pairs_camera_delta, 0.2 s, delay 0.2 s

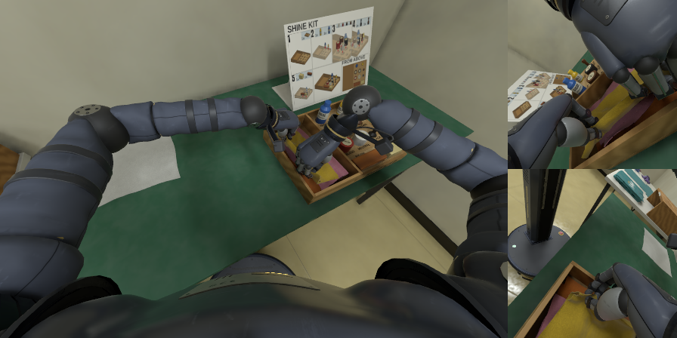R 175 8 544, 15 47 87, -89 45 -9, 0, tips 16 44 122, 22 57 125, 5 54 124, -13 52 122, -28 53 109. L 109 -108 620, 8 33 94, -88 46 -9, 0, tips 17 -40 126, 25 -52 126, 4 -48 125, -12 -47 121, -28 -49 110. Base. Head -3 57. Camera 524, 0 -54 -84

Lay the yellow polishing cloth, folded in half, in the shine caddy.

R: position x=+0 y=+0 z=+0 grip=+15 thumb thumb_x=-1 thumb_y=-15 thumb_z=+2 index index_x=-1 index_y=+8 index_z=+0 middle middle_x=-1 middle_y=+10 middle_z=+1 ring ring_x=+1 ring_y=+9 ring_z=-1 little little_x=+0 little_y=+10 little_z=+0 | L: position x=+0 y=+0 z=+0 grip=+11 thumb thumb_x=-2 thumb_y=+10 thumb_z=-2 index index_x=-4 index_y=-11 index_z=-1 middle middle_x=+0 middle_y=-16 middle_z=+0 ring ring_x=-1 ring_y=-20 ring_z=+2 little little_x=+0 little_y=-17 little_z=+0 | base forward=+0 left=+0 turn_left=+0.0 | head pan=-0.1 tilt=-0.1
